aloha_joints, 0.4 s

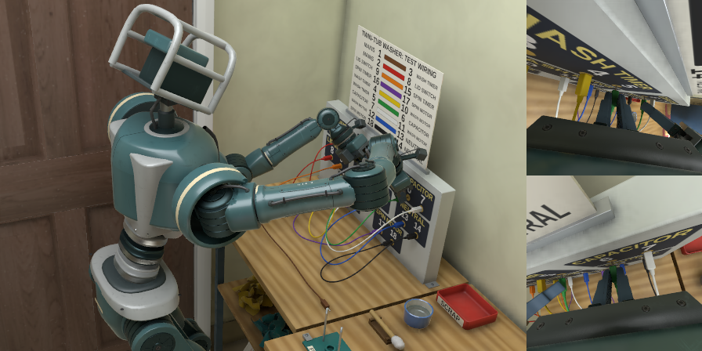R joints 108 33 -113 85 -95 55 -115, 626 -159 216, 50 10 -86, -11 -98 -18, 11. L joints 52 -10 -13 72 31 -83 30, 639 -35 214, 44 -60 -67, -8 -76 64, 11. Torso joints 395. Base. Camera -505 -1315 1149, 45 74 -49, 87 -49 5
[0.909, -0.177, -0.220, 1.256, 0.534, -1.449, 0.527, 0.10, 1.883, 0.585, -1.964, 1.491, -1.665, 0.967, -2.007, 0.10, 0.395, 0.000, 0.000, 0.000]

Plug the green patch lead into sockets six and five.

[0.985, -0.185, -0.205, 1.099, 0.549, -1.384, 0.483, 0.00, 1.852, 0.539, -1.956, 1.367, -1.621, 0.952, -2.094, 0.00, 0.395, -0.001, 0.000, 0.000]
